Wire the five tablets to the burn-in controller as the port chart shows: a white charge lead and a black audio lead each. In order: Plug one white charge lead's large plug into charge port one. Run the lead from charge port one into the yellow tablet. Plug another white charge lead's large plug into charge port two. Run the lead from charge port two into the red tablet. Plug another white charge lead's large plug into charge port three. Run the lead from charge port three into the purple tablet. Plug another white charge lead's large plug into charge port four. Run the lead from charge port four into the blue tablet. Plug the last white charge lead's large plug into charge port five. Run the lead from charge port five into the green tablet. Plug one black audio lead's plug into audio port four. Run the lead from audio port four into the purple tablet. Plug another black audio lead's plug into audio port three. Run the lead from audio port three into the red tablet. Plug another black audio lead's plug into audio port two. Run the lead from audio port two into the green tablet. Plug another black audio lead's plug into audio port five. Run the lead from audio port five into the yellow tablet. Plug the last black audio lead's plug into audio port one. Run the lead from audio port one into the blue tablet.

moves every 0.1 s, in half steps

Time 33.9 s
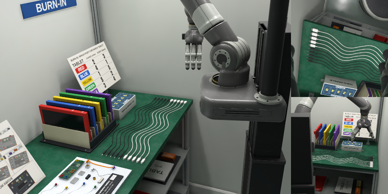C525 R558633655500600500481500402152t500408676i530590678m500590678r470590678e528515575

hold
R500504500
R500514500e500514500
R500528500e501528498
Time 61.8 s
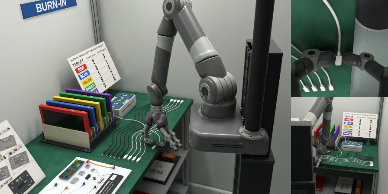C525 R497711569492597476586495450010t500482658i530622660m500515660r470625656e529549583

R498508499
hold
hold
hold
R502500501t500505500i500503497m500495500
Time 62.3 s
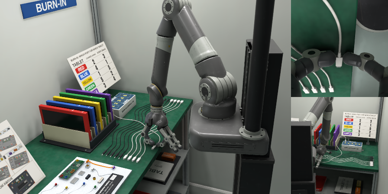C525 R497712569491597477586496450010t500482658i530622660m500515660r470625656e528549583

R501500503
Rt500505500m500495500
Rt500499500m500499500
R500500500497502497500t500501498i500503498m500495497r500498502
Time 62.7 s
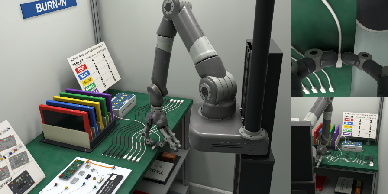C525 R497712569492597477586495449005t500485658i530621660m500513661r470625656e528549583

R500498500496502494500t500504497i500499501m500491495r500493506
R500486500496500492500t500506496i500494504m500489494
R500474500i500492506m500490494r500493506
R500470500t500507496i500492506m500489494r500492506
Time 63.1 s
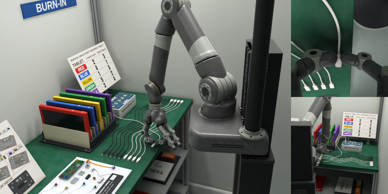C525 R497708569495597475586491449004t500484658i530615664m500512660r470618663e527547580

R500470500i500492505r500492506
R500482500i500492505r500492506
R500494500i500492505r500492505
Ri500492505r500492505
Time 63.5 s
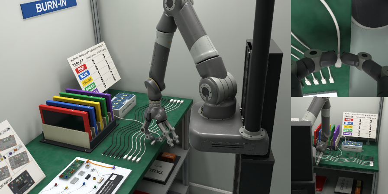C525 R497705569495597475586491449004t500484658i530607670m500512660r470608670e529544576

Ri500492505r500495503
R500496500500498500500t500509495i500492504m500487493r500495503
R496478501500488500500t500513493m500482489
R491458501503478499500t500513492i500496502m500481488
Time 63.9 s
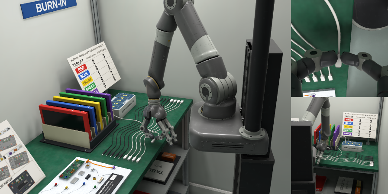C525 R497702570497597475589491455004t500485659i530598675m500512660r470603673e529543575

R478438503506464500500t500513492i500497501m500480488r500498501
R466426507508454503500r500498501e523462440
R454418511511448506500i500498501e529464440
R446416515516446510500e528466438
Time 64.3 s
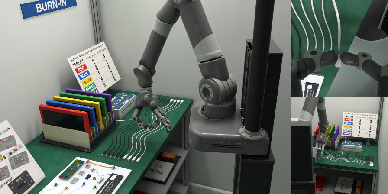C525 R489685572501598483599497488004t500485659i530595676m500512660r470601674e534534561

R440418515519446513500t500514491r500498501e530470438
R435422517522448516500e532476444
R434424519524450521500
R433426521527454526500
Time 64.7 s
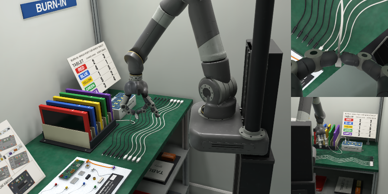C525 R474667576491600499596509528004t500485659i530595676m500512661r470599675e541528548

R431428522528458529500
R428430524530462530500
R428434525532464535500
R428438525534468537500
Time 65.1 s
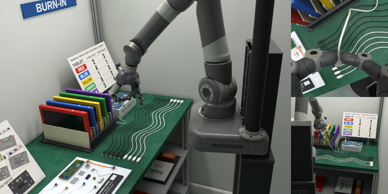C525 R458652582465592516579520558004t500485659i530595676m500512661r470599675e549525537

R429442528535472538500
R426450529534474537500
R438464527529482531500
R453476524523490525500
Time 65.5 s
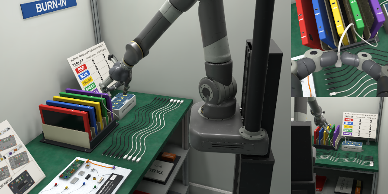C525 R443642588441576528562520575004t500485659i530595676m500512661r470599675e551525535

R460480518520490522500e495502528
R460482518520490522500
R443480529528488529500
R427486534535486533500
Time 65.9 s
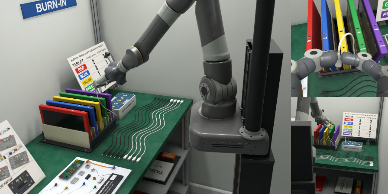C525 R431637594426558535552516584004t500485659i530595676m500512661r470599675e548526542

R421498538539488533500
R422514541538490530500e416548596
R425530537537490528500e402562586
R434548530531492521500e403572585
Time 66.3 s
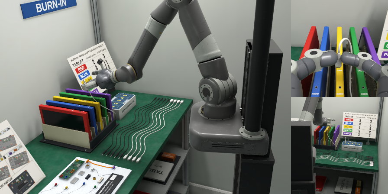C525 R414640602414530540542500591004t500485659i530595676m500512661r470599675e531536562

R447558524523494514500e416574577
R464552517516498510500e440562557
R480538510509500505500e461544537
R492520504e481522517
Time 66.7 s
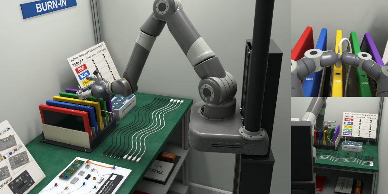C525 R407649606412521542541493591004t500485659i530595676m500512661r470599675e518548574

hold
hold
hold
Rr500509495
Rr500512493
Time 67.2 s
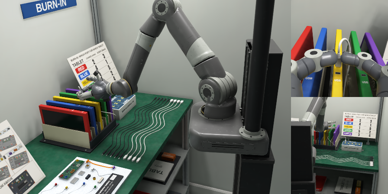C525 R407649606412521542541493591004t500485659i530595676m500512661r470603673e517549575

Rr500512493
Rr500511492
Rr500509493
Rr500507494
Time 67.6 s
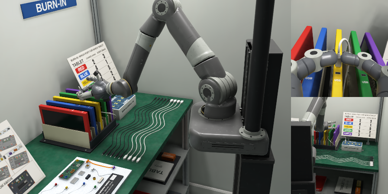C525 R407649606412521542541493591004t500485659i530595676m500512661r470616664e517549575

Rr500510492
Rr500509492
hold
hold
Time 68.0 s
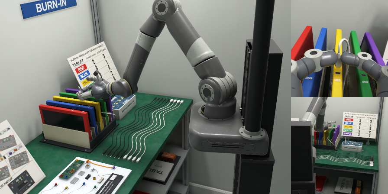C525 R407649606412521542541493591004t500485659i530595676m500512661r470623658e517549575

R503510499497498501500
R504520499495498502500
R502518501
R500508500
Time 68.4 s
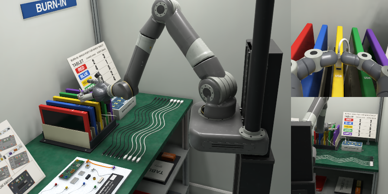C525 R407652606411521540541496591004t500485659i530595676m500512661r470621660e517551577

R500504500
R499506502
R499508502
R500508500
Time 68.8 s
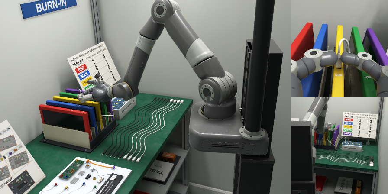C525 R407653606411521540540496591004t500485659i530595676m500512661r470621660e516552578

hold
hold
R500510500
R502514501
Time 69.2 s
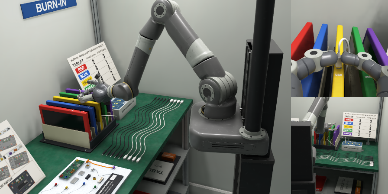C525 R407654606411520540540496591004t500485659i530595676m500512661r470621660e516553578

R502516501
R502516501
R502516501
R502516501
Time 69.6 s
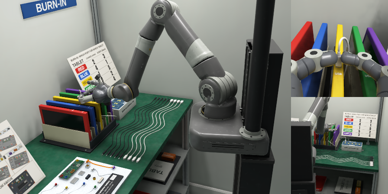C525 R407654606411520540540495591004t500485659i530595676m500512661r470621660e515553579

hold
hold
hold
R500510500t500507496m500489495r500502498
R500508500t500500501m500499500r500501500
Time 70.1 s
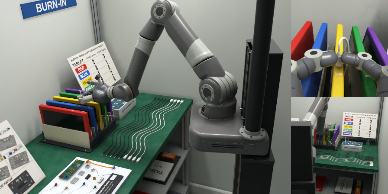C525 R407655606411520540540495591004t500485659i530595676m500512661r470621660e515553579

R500506500t500498500m500501500
R500504500497502497500t500497500m500503500r500501499
R499498502491502484500t500495500m500505500r500500501
R499496502485502469500t500496500r500499501
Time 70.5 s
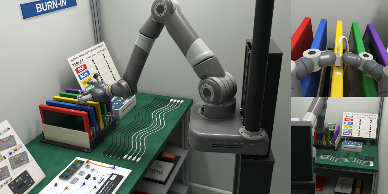C525 R407655607413530540541495591010t500481659i530595676m500515661r470622659e516551576

R499494502482502462500r500499501
R497494501482504462500r500501499
R495494502482504460500i500504498r500503497
R496496501485502465500t500500499i500516491m500500499r500504496
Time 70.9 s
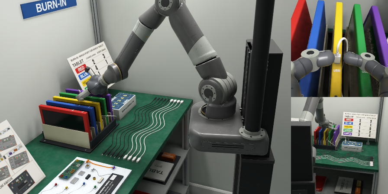C525 R406654607427558536541495591014t500480659i530597676m500517661r470619662e520541564

R498496499486502472500t500501499i500518489
R499498502490502475500i500519488r500505496
R497498501492500476500i500514490
R496498501491500478500i500512491r500505496
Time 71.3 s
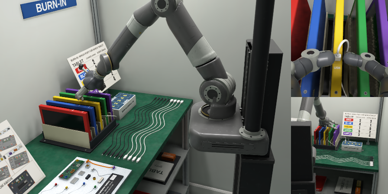C525 R406655607439573531541495591013t500481658i530618662m500517660r470621660e516539553

R495498502488502475500r500504496
R495498502486502468500i500505496e453518454
R495498502487502466500e458522481
R500500506492504476500
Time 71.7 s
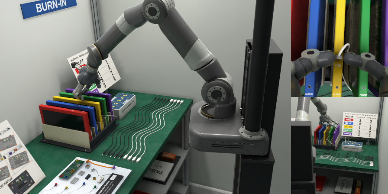C525 R406654607457587524541496591013t500481658i530625657m500517660r470624657e507542545

R501502504498502489500
hold
hold
hold
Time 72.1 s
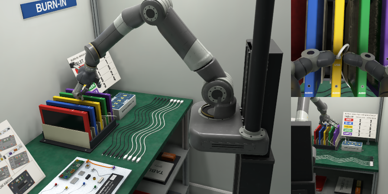C525 R406654608459588524541495591013t500481658i530625657m500517660r470624657e505544544

R502500501
hold
R502500501
hold
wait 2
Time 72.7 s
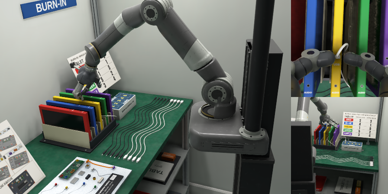C525 R406654608459588524541495591013t500481658i530625657m500517660r470624657e505544544

Rt500505500m500495500
hold
Rt500505500m500495500
Rt500504500m500495500
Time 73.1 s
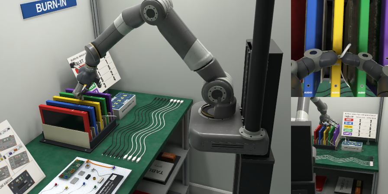C525 R406654608459588524541495591005t500485658i530625657m500513661r470624657e505544544

Rt500500499m500497499
Rt500506496i500496504m500488494r500496504
Rt500512492i500493506m500480487r500493506
Rt500515491i500493506m500477485r500493506
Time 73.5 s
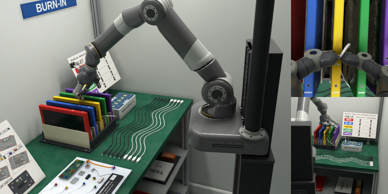C525 R406654608459588524541495591004t500484658i530620661m500512661r470620661e505544544

Ri500492506r500492506
Ri500492506r500492506
Ri500492506r500492506
Ri500492505r500492505
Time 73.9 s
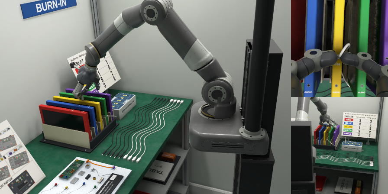C525 R406654608459588524541495591004t500484659i530612668m500512661r470611668e505544544

R500504500i500492505r500492505
R502508501i500493504r500492505
R502512501i500492504r500492505
R502516501
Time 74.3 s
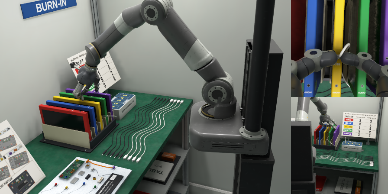C525 R406654607459588524541495591004t500484659i530602673m500512661r470602673e505544544

R502520501i500494503
R502522501i500494503
R502522501
R500524500
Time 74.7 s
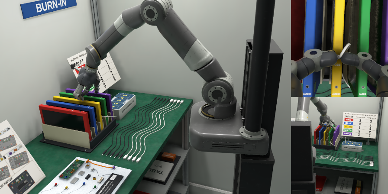C525 R406656608459588524541495591004t500484658i530596676m500512661r470600675e505544544

R500516500
R500506500
R500500500
hold
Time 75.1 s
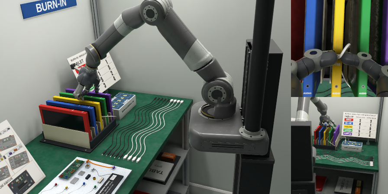C525 R406656607459588524542495591004t500484659i530595676m500512661r470600675e505544544

R499500502
hold
hold
R500498500t500509494m500485491
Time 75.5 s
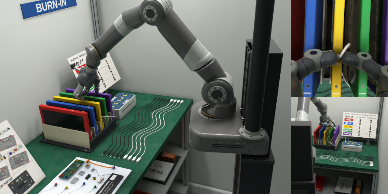C525 R406656607459588524542495591004t500484659i530595676m500512661r470600675e505544544

Rt500502499m500497499
R497496501t500499500m500501500
R497496501t500497500m500503500
R500496500t500496500m500504500
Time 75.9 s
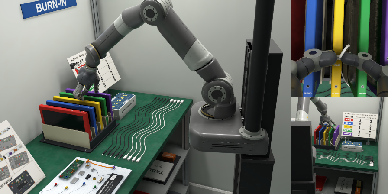C525 R406655608459588524542495591007t500483659i530595676m500513661r470600675e505544544

R505496498t500495500m500505500
R515498493t500497500i500512494r500510494
R523500489t500499499i500519489m500502499r500514491
R533496484i500523485r500515490
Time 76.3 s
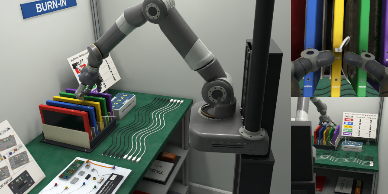C525 R410655606459588524541495591014t500480658i530608670m500517660r470609669e507542543

R542490483t500501499r500514490
R545480486499496497500i500512491r500512490
R549472492499490496500i500507494r500509493
R568470507501482492500i500505496r500505495
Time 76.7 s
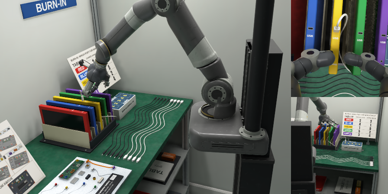C525 R421650603460589522536493593013t500480658i530623659m500517660r470623658e516536541

R591474523500476487500
R605486539500472487500
R611500552501470485500r500505496
R611512558502470484500r500505496
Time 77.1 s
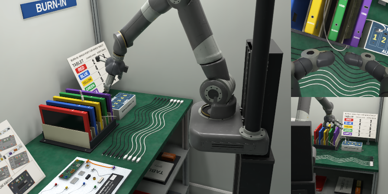C525 R444648612464592516515489598013t500480658i530625657m500517660r470621660e530531546

R607518563502470484500
R604522566502472484500
R603528568502472484500
R601532569503470484500
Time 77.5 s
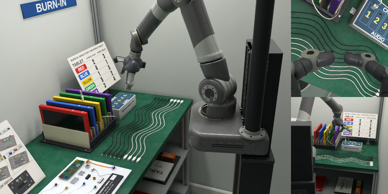C525 R468653627472596510491487599013t500480658i530625657m500517660r470624657e535531553

R598534570503470484500
R596534572503472484500
R595536574505472485500
R595540574507470486500
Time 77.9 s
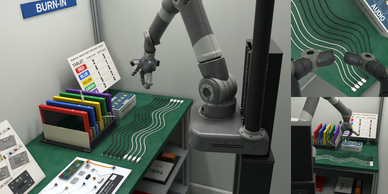C525 R490662643481598508467486593013t500480658i530625657m500517660r470625657e536535563

R593540573507470486500
R592542570505472485500e514526558
R591544572507470486500
R591546574509470486500
